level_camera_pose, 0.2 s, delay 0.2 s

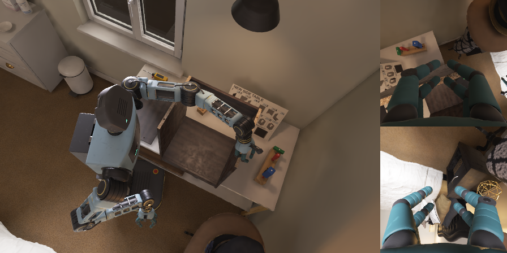R -123 1510 63, -3 87 -49, 100 0 -8, 40, tips 19 -28 131, 19 28 131, -19 28 131, -19 -28 131. L 354 1102 341, 28 91 -30, -73 0 -68, 11, tips 19 14 131, 19 -14 131, -19 -14 131, -19 7 128. Base. Camera 2448, 7 91 40, 100 -8 0
R469878266497587451600500492040t500500500i500500500m500500500r500500500 L589776335528591470427500432011t500500500i500500500m500500500r500500500 B500500500

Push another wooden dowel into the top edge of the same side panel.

R470877266496587451600500492040r500499500 L590780336528591471427500432012i500499501r500524509
